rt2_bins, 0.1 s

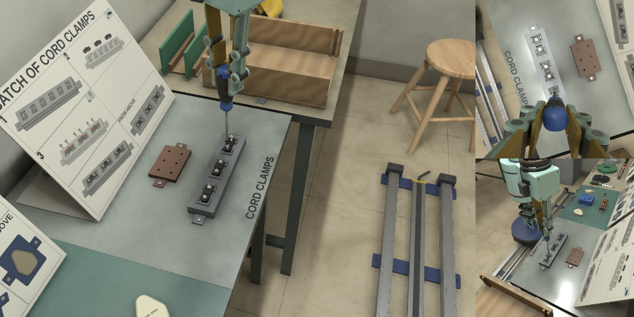R 624 -654 218, 0 0 -100, 90 -44 0, 32. Camera 394 28 726, 21 -67 -71, -96 -29 0

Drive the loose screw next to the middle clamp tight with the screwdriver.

0 128 128 125 128 128 126 255
